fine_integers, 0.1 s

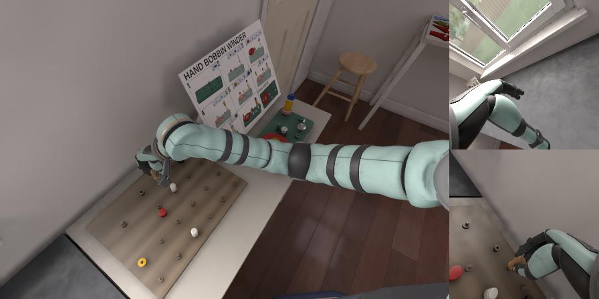R 548 -459 103, 1 0 -100, 88 -47 1, 9, tips 13 28 104, 21 49 105, 4 51 105. L 538 159 318, 0 0 -100, -100 0 0, 81, tips 13 10 103, 18 -89 104, 3 -90 105. Base. Camera 402 -136 612, -7 -60 -79, -100 8 3
54790,-45914,10273,26923,16084,131,938,1260,2824,10410,2074,4911,10515,416,5132,10495,53760,15860,31833,22210,-22201,-62,8060,1275,1032,10332,1780,-8903,10426,344,-8951,10525,0,0,0

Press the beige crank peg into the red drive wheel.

49817,-47163,10478,27279,15657,73,0,1472,4766,9634,1834,3917,10146,430,4165,10030,53723,15852,31856,22216,-22204,-59,8060,1275,1032,10332,1780,-8903,10426,344,-8951,10525,-4,0,0
